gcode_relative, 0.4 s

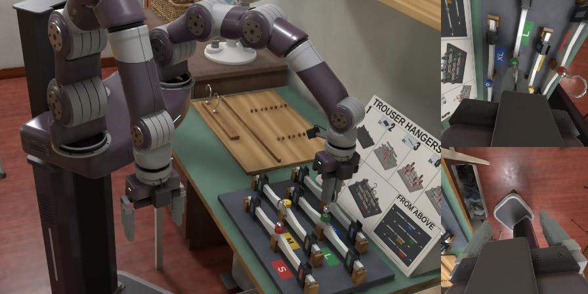R 311 -279 211, 0 0 -100, -52 -85 0, 94. L 573 84 153, 0 0 -100, -63 -78 0, 7. Base. Camera 780 -980 931, -36 76 -53, 89 46 6

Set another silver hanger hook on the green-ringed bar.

T2 G91 G1 X0.2 Y0.0 Z-10.2 A0.0 B0.0 C0.0 S0.3
